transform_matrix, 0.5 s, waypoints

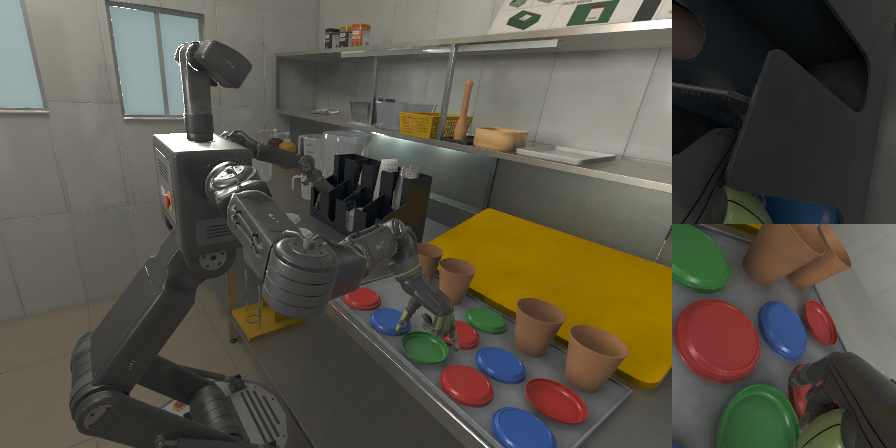R 319 -523 41, -14 -10 -98, 54 -84 1, 72, tips 16 -12 123, 15 106 124, 6 43 74, -10 40 66, -21 40 59. L 588 272 22, 9 16 -98, -75 66 4, 64, tips 15 7 124, 15 -99 125, 6 -45 66, -10 -41 59, -22 -40 53. Base. Camera -198 -904 512, 54 76 -36, 83 -55 6
right matrix: 0.830 0.540 -0.142 0.319 0.530 -0.842 -0.101 -0.523 -0.174 0.008 -0.985 0.041; gripper: 0.072; thumb: 0.016 -0.012 0.123; index: 0.015 0.106 0.124; middle: 0.006 0.043 0.074; ring: -0.010 0.040 0.066; little: -0.021 0.040 0.059
left matrix: -0.657 -0.748 0.092 0.588 -0.732 0.663 0.157 0.272 -0.178 0.036 -0.983 0.022; gripper: 0.064; thumb: 0.015 0.007 0.124; index: 0.015 -0.099 0.125; middle: 0.006 -0.045 0.066; ring: -0.010 -0.041 0.059; little: -0.022 -0.040 0.053
base: 0.000 0.000 0.000

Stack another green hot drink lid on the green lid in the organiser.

right matrix: 0.831 0.540 -0.135 0.316 0.530 -0.842 -0.099 -0.524 -0.167 0.011 -0.986 0.020
left gripper: 0.048; thumb: 0.015 0.000 0.125; index: 0.015 -0.092 0.127; little: -0.021 -0.040 0.053
